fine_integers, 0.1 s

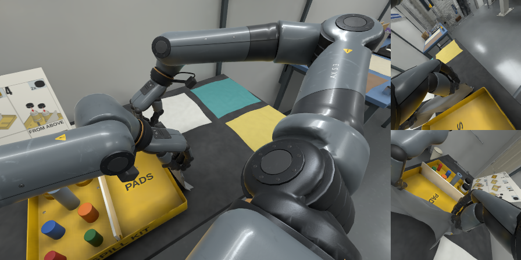R 480 -285 135, 2 0 -100, 30 96 1, 0, tips 20 46 120, 25 61 123, 6 47 124, -13 49 121. L 316 -226 131, 0 0 -100, 29 96 0, 0, tips 18 -54 120, 25 -67 124, 6 -54 124, -14 -58 121. Base. Head -49 45. Camera 104 -61 524, 47 -53 -70, -75 -66 0
47979,-28470,13504,4681,30920,99,0,1974,4579,11952,2480,6086,12308,560,4709,12409,-1271,4872,12133,31599,-22588,13123,-4647,-31042,55,0,1776,-5400,11975,2532,-6664,12397,560,-5439,12355,-1356,-5812,12131,0,0,0,-8509,7807

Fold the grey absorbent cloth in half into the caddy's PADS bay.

48616,-26613,12786,4682,30901,122,0,2170,6878,10626,2378,4646,11756,560,3630,11790,-1283,4910,12135,32147,-20936,12408,-4656,-31025,22,43,1985,-6886,11190,2433,-5569,12089,560,-4932,12131,-1357,-5819,12129,-2,0,-1,-8495,7808
